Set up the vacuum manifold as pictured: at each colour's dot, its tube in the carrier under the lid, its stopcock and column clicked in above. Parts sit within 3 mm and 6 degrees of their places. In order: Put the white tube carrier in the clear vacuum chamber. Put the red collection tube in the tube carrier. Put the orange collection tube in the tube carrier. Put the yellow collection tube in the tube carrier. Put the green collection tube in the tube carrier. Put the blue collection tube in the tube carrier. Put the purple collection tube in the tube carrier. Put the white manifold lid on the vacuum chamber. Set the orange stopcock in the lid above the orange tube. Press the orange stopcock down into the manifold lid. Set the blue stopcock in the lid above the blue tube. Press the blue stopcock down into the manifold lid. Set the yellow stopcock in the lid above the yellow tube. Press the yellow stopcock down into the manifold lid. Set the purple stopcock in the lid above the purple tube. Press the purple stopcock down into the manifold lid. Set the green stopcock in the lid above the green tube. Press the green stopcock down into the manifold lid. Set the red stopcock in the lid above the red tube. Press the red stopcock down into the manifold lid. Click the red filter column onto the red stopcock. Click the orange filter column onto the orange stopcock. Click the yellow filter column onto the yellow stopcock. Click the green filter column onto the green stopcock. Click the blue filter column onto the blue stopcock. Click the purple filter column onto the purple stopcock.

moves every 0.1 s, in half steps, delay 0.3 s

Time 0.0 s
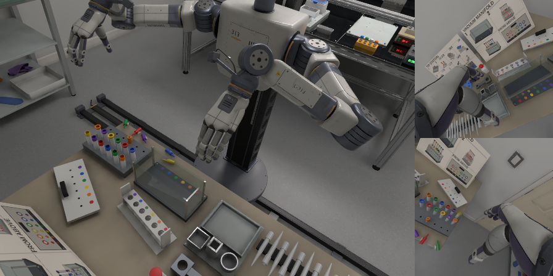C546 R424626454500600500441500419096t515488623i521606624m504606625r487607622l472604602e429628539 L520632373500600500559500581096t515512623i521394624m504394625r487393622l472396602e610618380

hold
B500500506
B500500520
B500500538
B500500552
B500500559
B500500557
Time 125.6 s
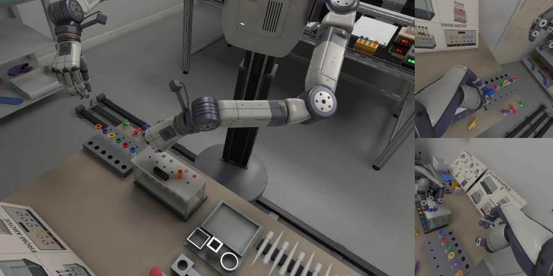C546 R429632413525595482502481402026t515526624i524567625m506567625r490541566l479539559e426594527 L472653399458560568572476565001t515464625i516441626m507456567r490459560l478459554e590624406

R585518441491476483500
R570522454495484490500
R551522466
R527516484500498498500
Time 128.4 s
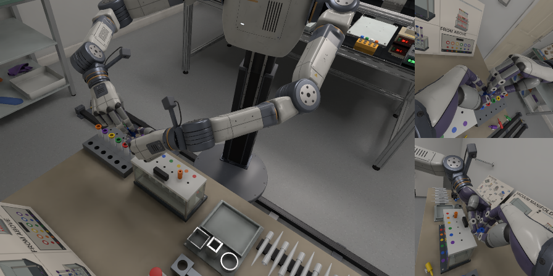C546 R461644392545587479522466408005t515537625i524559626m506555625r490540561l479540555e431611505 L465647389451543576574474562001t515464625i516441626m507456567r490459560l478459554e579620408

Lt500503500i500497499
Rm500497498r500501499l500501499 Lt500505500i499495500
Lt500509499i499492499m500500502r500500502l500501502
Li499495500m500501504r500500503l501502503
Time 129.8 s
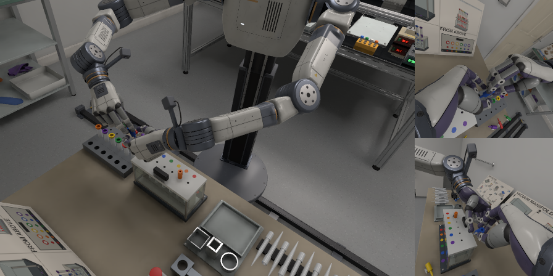C546 R461644392545587479522466408005t515537624i524559625m506555625r490543556l478542551e431611505 L465647389451543576574474562013t515473624i515433625m506457573r490459566l479461560e579620409

L511532543473514486500
L495556582459520481500
L486564597453522480500
R502492500500502504500 L484566597451522480500
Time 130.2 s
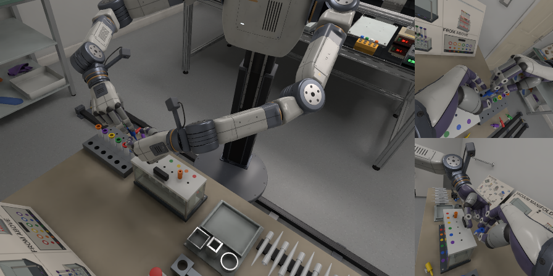C546 R461644392545587479522466408005t515537624i524559625m506555625r490543556l478542551e431611505 L468648388453545576574474562013t515473624i515433626m506457574r490460566l479461560e582618406

R508476497503506508500 L482566597451524482500
R529480488509512517500t503510497i499496499m500499500 L482566595451524484500e467490511
R554508480518518530500t505507499m500499500 L483564587455522488500e463492515
R572532474523524538500t504503500i499495499m500500501r500500501l501500501 L486562577457518490500e464506523
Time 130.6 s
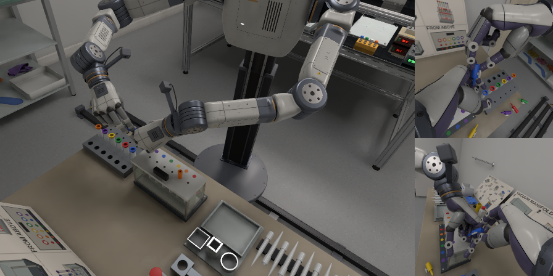C546 R461644393544587479522467408004t514537624i524557624m506554624r490543556l478542551e431610505 L467661405470571563580482558013t515473624i515433626m506456574r490460566l479461560e582619406

R583550469529528542500t503504499i498494498m500499500l501499502 L486570577454520492500e461522535
R579560466528532544500t503506498 L486578577454520492500e460536547
R558560473523526536500t502508497i498493497m500499499l500499500 L489572559466514495500e472548550
R534548483514518523500t502510497m500498499r500501499l500500499 L493556538482506499500e486548545
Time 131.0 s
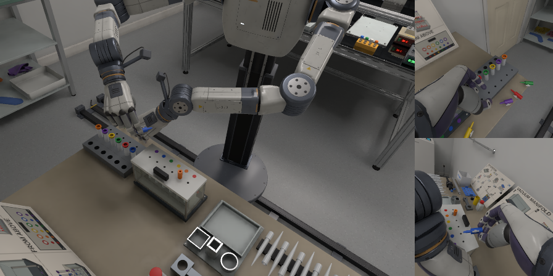C546 R469644390526595485517480403003t514538624i524560626m506552624r490543556l478542551e430605499 L465674421485590541587492549013t515473624i515433626m506456574r490460566l479461560e576618409

R513530493507508511500i499492497m500498499l500501499 L497532518494502500500e496532528
Rt503506498i499493498m500501500
R500504502t503503500i499494499m500502501l501500501
Rr500499501 L500500500
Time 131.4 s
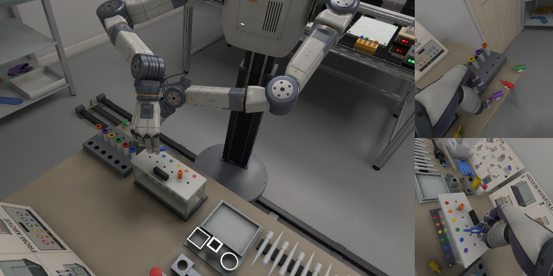C546 R480656384502600499502499400002t514538624i523560625m506551624r490543557l478541552e437607482 L463689433491598520591500541013t515473624i515433626m506456574r490460566l479461560e570627418

Rt502504499r500499502l501499502
R496500498506500497500i500496498
R492500497519500492500
R490502497521500490500
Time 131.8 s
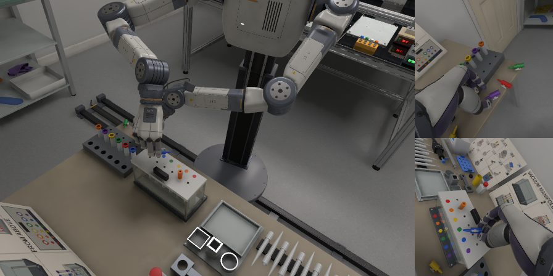C546 R481658384500600500501500400004t515537625i523559626m506552624r490543557l478541552e438608481 L463690434492598519591500541013t515473624i515433626m506456574r490460566l479461560e570628420

R496506498515500491500
R498510500
R500510502
R500510502
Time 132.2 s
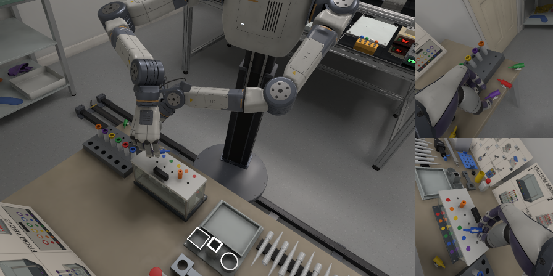C546 R480658384505599509501509400004t515537624i524560625m506552624r490542558l479541553e439607478 L463690434492598519591500541013t515473624i515433626m506456574r490460566l479461560e570628420

R500510500
R500512498
R500512498
R500512500
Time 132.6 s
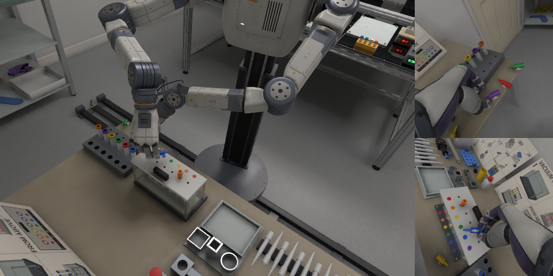C546 R480660385507599511501511401004t515537624i524560625m506552624r490542558l479541553e439608478 L463690434492598519591500541013t515473624i515433626m506456574r490460566l479461560e570628420

R500510502
R500508502
hold
hold
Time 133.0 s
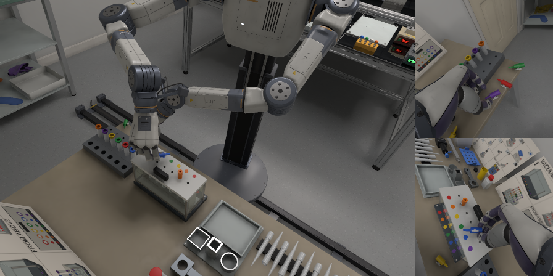C546 R480662384506599511501511401004t515537624i524560625m506552624r490542558l479541553e440609478 L463690434492598519591500541013t515473624i515433626m506456574r490460566l479461560e570628420

hold
R500502500t501503499i499496499
Rt500501500i500499500
R506498500t500499500i500501500m500501500
R510494501t500497500i500503500m500504500
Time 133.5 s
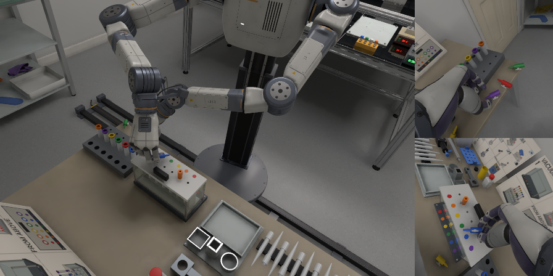C546 R480663385507599511501511401004t515537624i524560625m506552624r490542558l479541553e440609478 L463690434492598519591500541013t515473624i515433626m506456574r490460566l479461560e570628420

R508486501t500495500i500505500m500506500
R502480498
R501484486i499500500m500506501r500499503l500499502
R500492474i500498500r500498503l500499504e510490477
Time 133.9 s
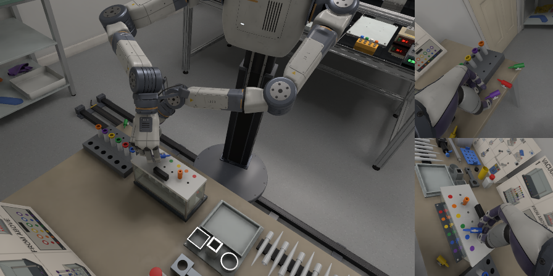C546 R481663385507599511501511401007t515536625i524561625m506553624r490542558l479541553e440609478 L463690434492598519591500541013t515473624i515433626m506456574r490460566l479461560e570628420

R502502476m500504501r500499503l500499504
R499508486i500499500r500500502l501499504
R500516500r500500502
R497518508r500500502l500500502
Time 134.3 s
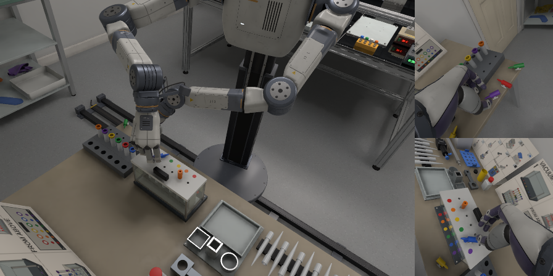C546 R481660382507599511501511401015t515532625i524563625m506560625r490541561l478540555e441608475 L463690434492598519591500541013t515473624i515433626m506456574r490460566l479461560e570628420

R497518512r500500502l500500501
R497516510r500500502
hold
R498502500
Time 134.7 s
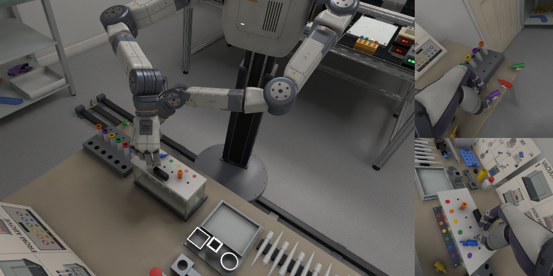C546 R481662381506599511501511401016t515531625i524563625m506562625r490541564l479539559e441608475 L463690434492598519591500541013t515473624i515433626m506456574r490460566l479461560e570628420

R500490494r500499501
R503480488
R503476488
R503480492
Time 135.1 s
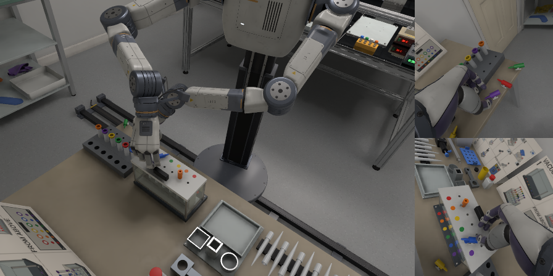C546 R481664382506599511501511401016t515532625i524562625m506562625r490541565l478539559e441609476 L463690434491598519591500541013t515473624i515433626m506456574r490460566l479461560e570628420

R502488496
hold
hold
hold
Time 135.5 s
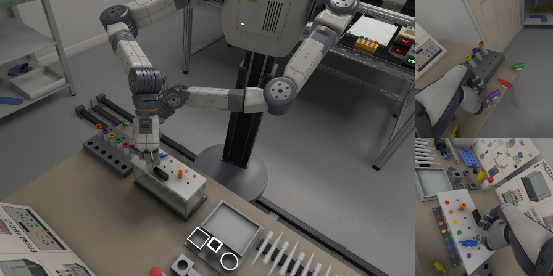C546 R481660380506599511501511401016t515532625i524562625m506562625r490540566l479539559e441608474 L463690434492598519591500541013t515473624i515433626m506456574r490460566l479461560e570628420

R500504500
R500508502
R498516506
R497522510
R497522512
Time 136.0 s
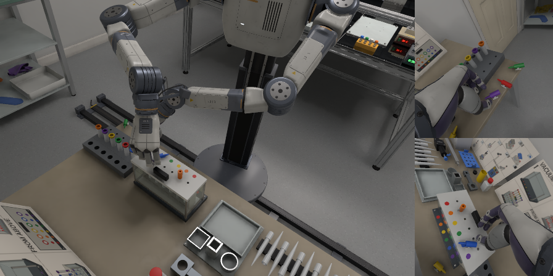C546 R481660380506599511501511401016t515532625i524562625m506562625r490540566l479539559e441608474 L463690434492598519591500541013t515473624i515433626m506456574r490460566l479461560e570628420

R497516512
R497510512
R497504510
R498506500502500500500
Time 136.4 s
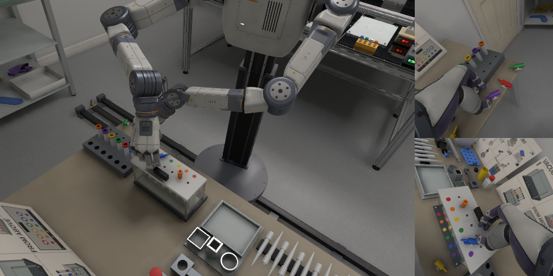C546 R481664382507599511501511401016t515532625i524562625m506562625r490540566l479539559e441609476 L463690434492598519591500541013t515473624i515433626m506456574r490460566l479461560e570628420

R499506488t500498500
R501506490
R500502500t499498500
R502488498m501501500
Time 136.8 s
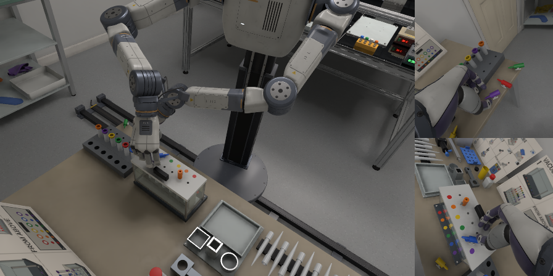C546 R480664383507599512501512401015t515533624i524562625m506562625r490540566l479539559e441610477 L463690434491598519591500541013t515473624i515433626m506456574r490460566l479461560e570628420

R503476488m501501500
R503472486t500501500
R505478492
R502486496
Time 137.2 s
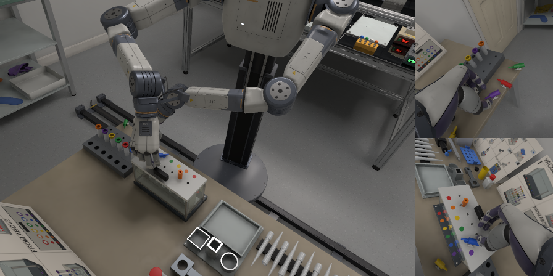C546 R481663382507599512501512401017t515531624i524562625m506562625r490540566l479539559e441610476 L463690434492598519591500541013t515473624i515433626m506456574r490460566l479461560e570628420

hold
hold
hold
hold
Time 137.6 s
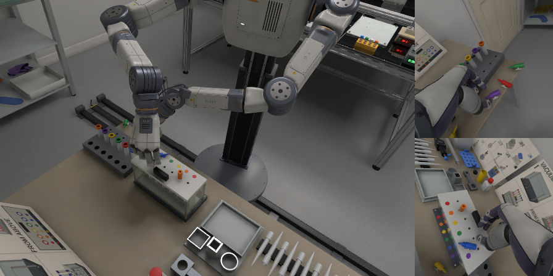C546 R481660380506599512501512401016t515532624i524562625m507563625r490540566l479539559e442608474 L463690434491598519591500541013t515473624i515433626m506456574r490460566l479461560e570628420

R500506500
R500510502
R497518508
R495522512
R495524514e493502511
R499520512
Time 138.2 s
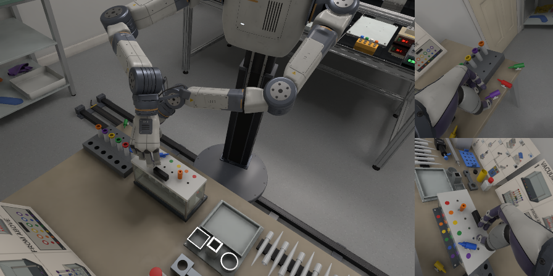C546 R481661380506599512501512401016t515532624i524562625m507563625r490540566l479539559e442608474 L463690434491598519591500541013t515473624i515433626m506456574r490460566l479461560e570628420

R502512506
R506504502
R498502500
R492502499
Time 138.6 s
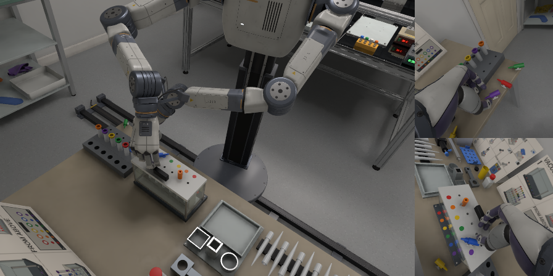C546 R480665383506599512501512401016t515532624i524562625m507563625r490540566l479539559e441609476 L463690434492598519591500541013t515473624i515433626m506456574r490460566l479461560e570628420

R494502500
R500498498
R505486490
R507472483
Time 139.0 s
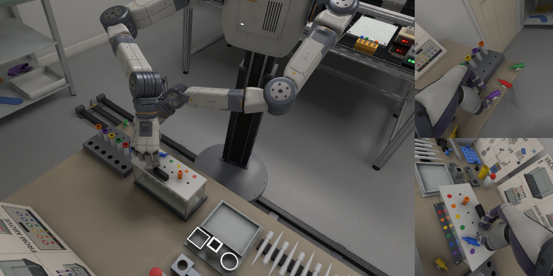C546 R480665383507599512502512401016t515532624i524562625m507562625r490540566l479539559e441609476 L463690434491598519591500541013t515473624i515433626m506456574r490460566l479461560e570628420

R505470484
R503476492
L500500500
R500494500
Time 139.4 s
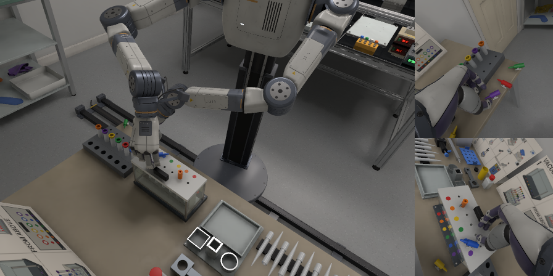C546 R481663381507599512501512401016t515532624i524562625m507563625r490540566l479539559e441609475 L463690434492598519591500541013t515473624i515433626m506456574r490460566l479461560e570628420

hold
hold
hold
R500504500
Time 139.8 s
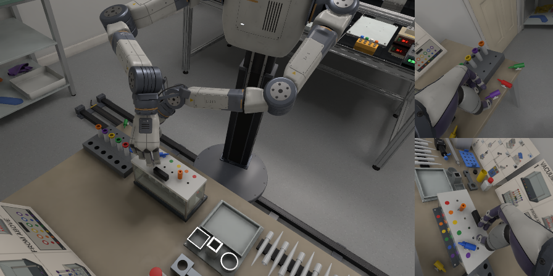C546 R481660381506599512501512401016t515532624i524562625m507563625r490540566l479539559e441607474 L463690434492598519591500541013t515473624i515433626m506456574r490460566l479461560e570628420

R500510500
R500520506
R497526512
R495526516
R497522514
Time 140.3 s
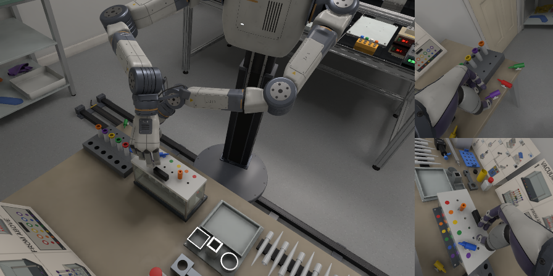C546 R481661380506599512501512401016t515532624i524562625m507563625r490540566l479539559e441608474 L463690434492598519591500541013t515473624i515433626m506456574r490460566l479461560e570628420

R501514514
R503506510
R498502498
R489500487
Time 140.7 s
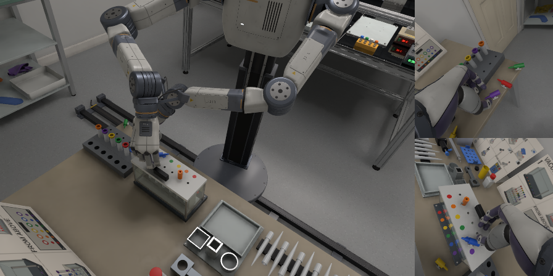C546 R480666383507599512501512401016t515532624i524562625m507562625r490540566l479539559e441610476 L463690434492598519591500541013t515473624i515433626m506456574r490460566l479461560e570628420

R491500493
R494498505
R502500502500500500500
R509502491i500502500
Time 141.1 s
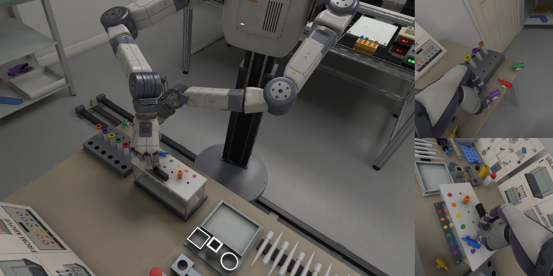C546 R480666383507599512502512401015t515532624i524560625m507562625r490540566l479539559e441610477 L463690434491598519591500541013t515473624i515433626m506456574r490460566l479461560e570628420

R509502491i500502500
R500498498
R501484492i500505501
R503470484
